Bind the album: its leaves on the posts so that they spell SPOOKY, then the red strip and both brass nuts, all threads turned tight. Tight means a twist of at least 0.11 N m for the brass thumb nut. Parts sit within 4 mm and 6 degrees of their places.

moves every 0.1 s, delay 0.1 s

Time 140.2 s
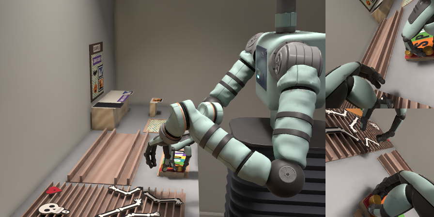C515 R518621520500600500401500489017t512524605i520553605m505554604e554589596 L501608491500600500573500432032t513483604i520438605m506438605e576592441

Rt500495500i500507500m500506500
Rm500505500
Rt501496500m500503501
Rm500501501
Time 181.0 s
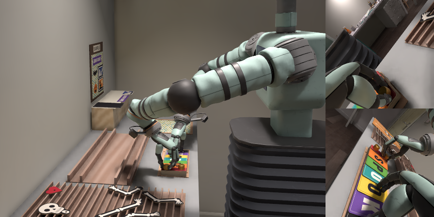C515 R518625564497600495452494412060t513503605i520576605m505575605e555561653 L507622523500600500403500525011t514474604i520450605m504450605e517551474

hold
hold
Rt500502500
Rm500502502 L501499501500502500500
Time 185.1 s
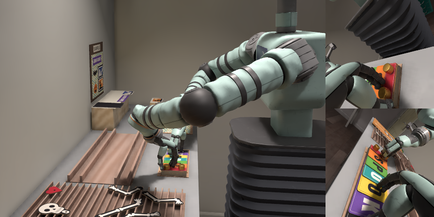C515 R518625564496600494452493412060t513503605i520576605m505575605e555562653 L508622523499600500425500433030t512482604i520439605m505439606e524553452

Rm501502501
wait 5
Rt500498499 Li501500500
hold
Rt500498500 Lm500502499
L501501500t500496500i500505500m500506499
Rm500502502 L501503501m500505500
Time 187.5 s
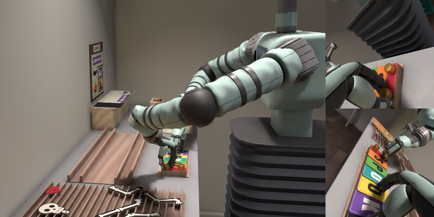C515 R518625564496600494452493412060t513503605i520576605m505576605e555562653 L508622524500600501426501433014t513478604i520451605m505452605e524553453

L499502498500514501500
L500502499500520501500t503470487i497515493m501515492
Rt500497499 L499502500500523501500
Rm500502501 L499502501500523501500
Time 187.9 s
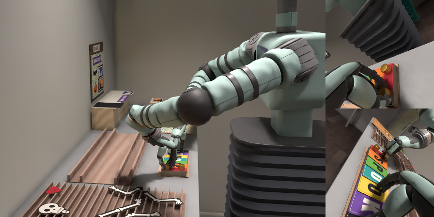C515 R518625564496600494452493412060t513503605i520576605m505575605e555562653 L508622523500600500414501450009t514475604i519452604m501454604e522553457

L500502500499519501500t499472487i497514494
Rt500497500 L500502499499515501500
L500502499500509500500
hold
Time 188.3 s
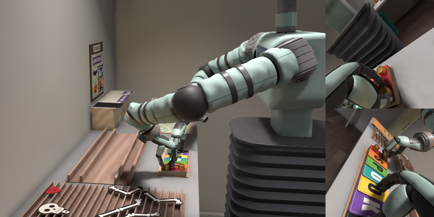C515 R518625564496600494452493412060t513503604i520576605m505576605e555562653 L508622523500600500403500478009t516475604i519451605m502455604e520553465

Lt496472487
hold
hold
L500502500500503501500
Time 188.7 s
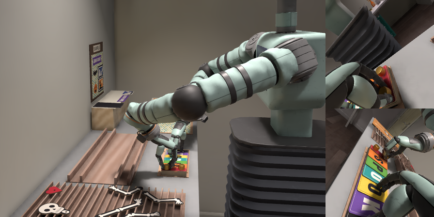C515 R518625564496600494452493412060t513503604i520576605m505576605e555562653 L508622523501600500402501479009t516475604i518451605m502455604e520553465

L499502500500507501500t495472487
L499502500499509501500
Rm500502502 L500502500499510501500
Ri500500501 L500502500500508501500
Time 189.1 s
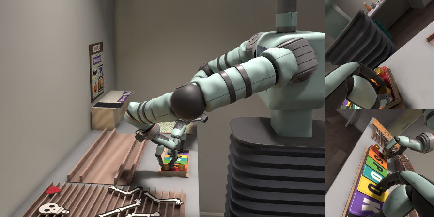C515 R518625564496600494452493412060t513503604i520576605m505576605e555562653 L508622523501600500401501487009t515475604i518451605m502455605e519553467

Rt500498501 Lt494472487i499515494m502514491
hold
Li498516493
Li496514494m500515492
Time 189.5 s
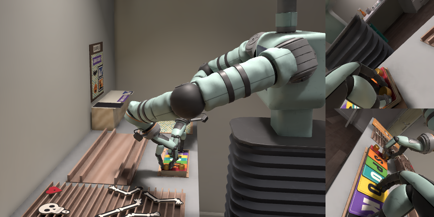C515 R518625564496600494452493412059t513504605i520576606m505576606e555562653 L508622523500600500400500494010t512475604i521452604m504453605e519553468

Lt500485495i497506498m500508496
Rt500497499 Lt505501501i499498501m499501500
Ri501500499 L499502501t506501501m499500500
Lt504501500i501497500m499499500
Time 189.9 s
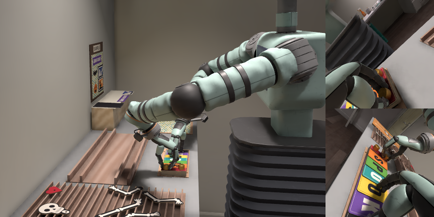C515 R518625564496600494452493412059t512503605i520575606m505575606e555561653 L508622523500600500400500494011t508477604i520453604m504452605e519553468

Ri501501499m501502501 L499502501500500500500t502501499i500496500m499498500
Rt501497500i500501500 Lt501502499i500495500m499497500
Lt501506500i501489501m500488501
Lt501504501i501487502m501486501
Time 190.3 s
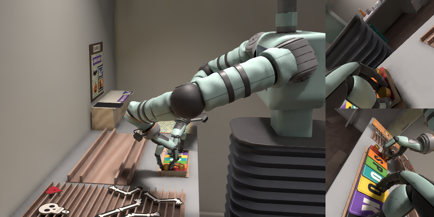C515 R518625564496600494452493412060t513503604i520575605m506575605e555562653 L507622523500600500400500494016t511479603i521450603m503450604e519553468

Lt501502501i500486502m502486501
Li499486502m502489501
Lt501499500i498487502m502493501
Rt500497500 Lm502496501
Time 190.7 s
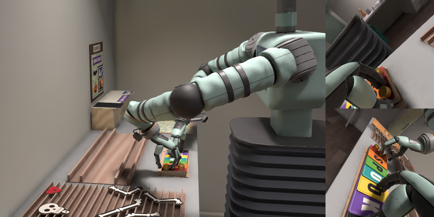C515 R518625564496600494452493412060t513503605i520576605m506576605e555562653 L507622523500600500400500494030t512482604i520442604m505437604e519553468

Li499491501
Lm501501501
Rm500503501 Li500495501m500502501
L500502500500498501500i500497501m500503501
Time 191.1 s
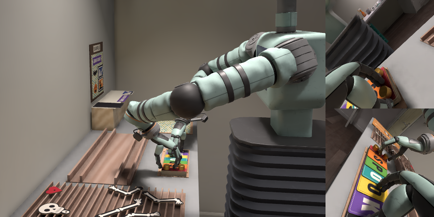C515 R518625564496600494452493412060t513503605i520576605m506576605e555562653 L507622524501600500400501494034t513482604i519435605m507434605e519553468

L500502500500493501500m499504500
L501502499500485500500i501500500
Rt500497499 L500502500500476500500i501501500m499504500e505501482
L500502500500468501500i501502500
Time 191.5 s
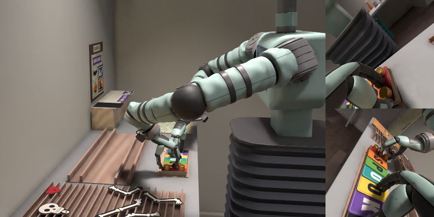C515 R518625564496600494452493412060t513503604i520576605m505576605e555562653 L508622524501600500404501473032t513482604i520435606m506439606e520553464

L500501500500460501500i500503500
Rm500502502 L500501499500454501500i500503500
L500501500500452501500i499502500e517499464
L500501500501454500500i499502500
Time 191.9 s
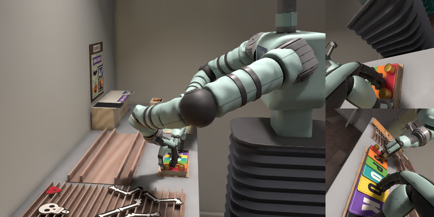C515 R518625564496600494452493412060t513503604i520576605m505576605e555562653 L508622523500600499441499420029t513482604i520440605m506440606e526553449

Rt500498501 L500501500501458500500
Rt500499501 L500499500501463500500
L500499500501466500500
Rt500499500 L500499500500468500500
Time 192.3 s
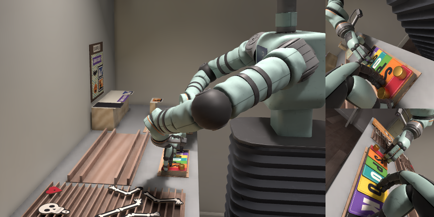C515 R518625564496600494452493412060t513503605i520576605m505576605e555562653 L508622523500600499489500401029t513482604i520440605m506440606e530551441

L500499500500470500500
L500499500500470500500
L500499500500470500500
L499499500501471501500
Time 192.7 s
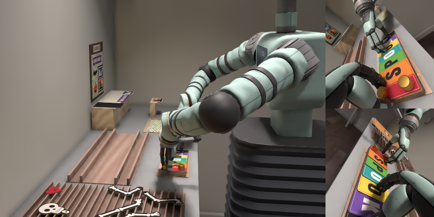C515 R518625564496600494452493412060t513503604i520576605m505576605e555561653 L508622523501600499535499406029t513482604i520440605m506440606e534552437

L499499499500471501500m500500499
L499499498500469500500
L500499499500467500500m499503499
L501500500500465500500m499503499
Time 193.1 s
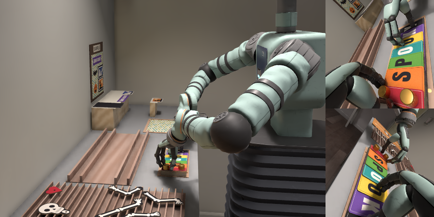C515 R518625564496600494452493412060t513503604i520576605m505576605e555561653 L507622523500600500577500437029t512482604i520440605m506439605e543566437

L501500501500462500500m500501500
L502500501500458500500
L503500502500454500500t506499501
L503500503500454500500t509499501
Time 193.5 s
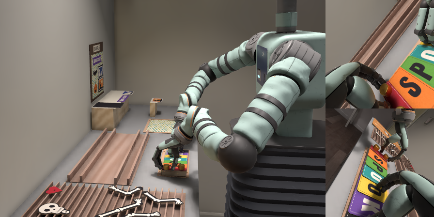C515 R518625564496600494452493412060t513503604i520575605m505575605e555562653 L507622522500600500599500485029t504482603i520440605m506440605e547578444

Ri500501500 L502500505500459499500t514500501e525541552
L502500506500465499500t517501502e525533552
Rm500504501 L502501507500474500500t520503502e523524545
L501502505499482500500t515503501e517514532
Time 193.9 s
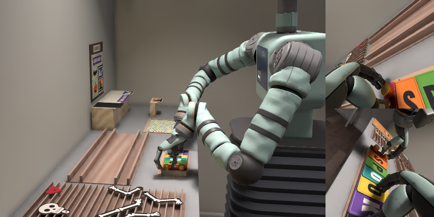C515 R518625564496600494452493412060t512503604i520575605m505576605e555562653 L508622523500600501589500545026t514479604i520440605m506440605e560598468

Rt500499500 L501502502499491500500
Lt505503500
Lt502503500
Lt494501500
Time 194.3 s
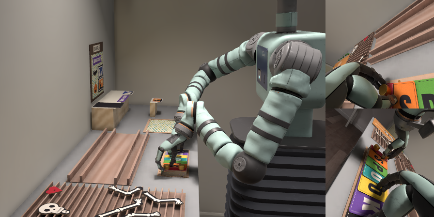C515 R518625564496600494452493412060t513504604i520576605m505576605e555561653 L508622523500600500585500552028t522482604i520440605m506440605e563599472

hold
Rm501502501 Lt492500500i501499500
Lt494498500i500502500m500502500
Rt500498500 L500499500500500499500t496495500i500505500m500505500
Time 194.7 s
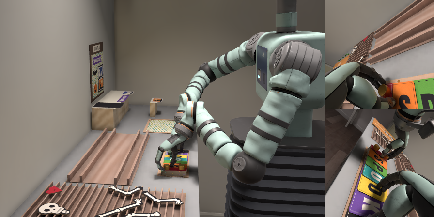C515 R518625564496600494452493412060t513504604i520576605m505576605e555561653 L508622524500600500585500552029t516482605i520440605m506440605e562599473

Rm500501501 L499499501t497500500
Li500506500m500500499
L500499500500501500500t497495499i500502499m500502499
L501499500500507500500t498492499i500502499m500503499
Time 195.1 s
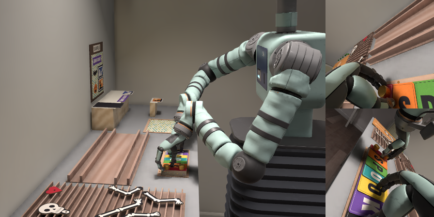C515 R518625564496600494452493412060t513503604i520575605m505576605e555561653 L508622524500600500585500552027t515482605i520444606m505442605e562599473

L501500500500514500500
L501499499500523500500
L501499499500531500500e470470453
Ri500500501m500501502 L500499499500538500500
